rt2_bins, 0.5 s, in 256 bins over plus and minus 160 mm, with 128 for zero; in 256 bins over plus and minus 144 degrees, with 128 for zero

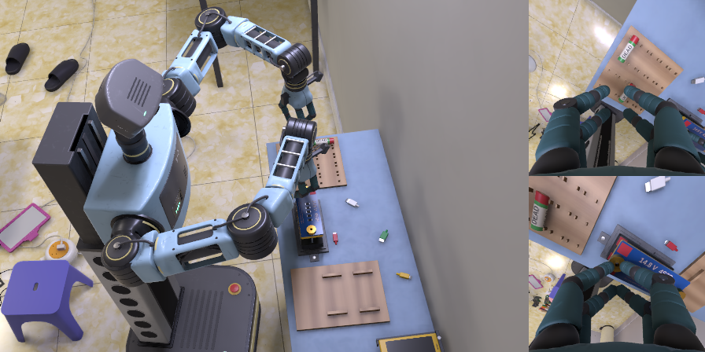R 404 107 109, -5 -5 -100, 68 -73 0, 6, tips 18 -11 131, 19 12 131, -19 5 129, -19 -6 129. L 385 324 151, 0 -1 -100, 70 -71 1, 17, tips 19 17 131, 19 -17 131, -19 -17 130, -19 17 131. Base. Camera 531 -813 1411, -14 59 -80, 99 11 -9

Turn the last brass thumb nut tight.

0 129 142 128 128 128 73 255 128 128 128 128 128 128 128 128 128 128 128 128 128 128 128 128 128 128 215 128 128 128 128 128 128 128 128 128 128 128 128 128 128 128
